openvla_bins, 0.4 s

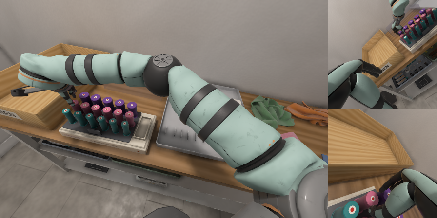R -347 -37 489, -10 67 73, -33 -72 62, 21, tips 13 16 104, 12 61 105, 6 37 53. L -553 85 129, -10 67 73, -6 73 -68, 81, tips 13 10 103, 18 -89 104, 3 -90 105. Base. Head -27 37. Camera 1299, 10 -67 -73

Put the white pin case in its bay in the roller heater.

182 114 124 125 152 153 74 128 128 128 128 129 128 128 128 133 128 128 128 128 128 128 255 128 128 128 128 128 128 128 128 128 128 128 128 128 128
